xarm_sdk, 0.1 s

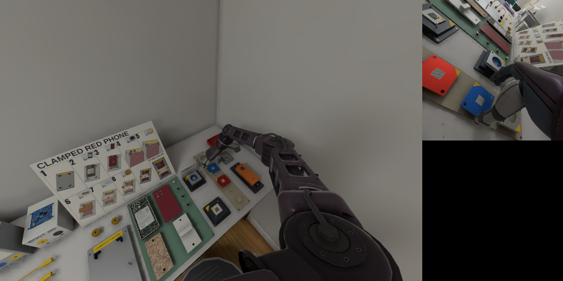R 508 -258 47, 0 3 -100, -2 100 3, 65, tips 13 0 105, 20 78 105, 5 78 105, -8 34 56, -18 33 51. Base. Head -28 44. Camera 123 -42 657, 63 -34 -70, -47 -88 0
arm.set_servo_cartesian([508.4, -257.6, 47.3, 178.5, -0.2, -178.9])
arm.set_gripper_position(689)
arm.move_thumb(12.8, 0.3, 104.7)
arm.move_index(19.9, 78.1, 105.3)
arm.move_middle(5.4, 78.4, 105.3)
arm.move_ring(-8.0, 33.9, 55.6)
arm.move_little(-17.9, 32.9, 50.5)
base.move(0.0, 0.0, 0.0)
head.move(-28.2, 44.3)

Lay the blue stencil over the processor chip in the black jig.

arm.set_servo_cartesian([507.9, -257.9, 38.6, 178.5, -0.2, -178.9])
arm.set_gripper_position(684)
arm.move_thumb(12.9, 0.6, 104.7)
arm.move_middle(5.4, 77.8, 105.3)
arm.move_ring(-8.0, 33.9, 55.7)
arm.move_little(-17.8, 32.9, 50.6)
base.move(-0.1, 0.1, 0.0)
